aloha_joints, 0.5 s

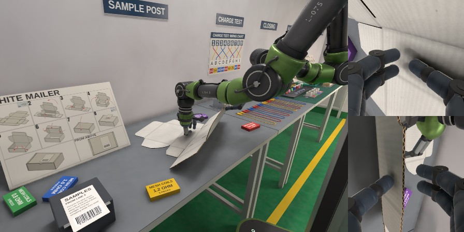R joints -30 -27 132 -3 -97 19, 377 -93 174, 74 14 -66, 65 12 75, 28, tips 0 -24 146, 12 21 146, -12 21 146. L joints -25 19 62 -2 -82 -64, 527 -66 23, 1 -61 -79, -1 79 -61, 11, tips 0 12 144, 12 -16 147, -12 -16 147. Torso joints 750. Base. Camera 223 739 432, 41 -83 -37, -89 -45 0
[-0.433, 0.336, 1.084, -0.038, -1.435, -1.121, 0.09, 0.000, 0.012, 0.144, 0.012, -0.016, 0.147, -0.012, -0.016, 0.147, -0.529, -0.463, 2.300, -0.049, -1.690, 0.331, 0.22, 0.000, -0.024, 0.146, 0.012, 0.021, 0.146, -0.012, 0.021, 0.146, 0.750, 0.000, 0.000, 0.000]

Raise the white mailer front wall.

[-0.435, 0.345, 1.050, -0.034, -1.409, -1.120, 0.28, 0.000, 0.037, 0.150, 0.012, -0.017, 0.147, -0.012, -0.017, 0.147, -0.512, -0.437, 2.307, -0.053, -1.717, 0.315, 0.19, 0.000, -0.021, 0.145, 0.012, 0.021, 0.146, -0.012, 0.021, 0.146, 0.749, 0.000, 0.000, 0.000]
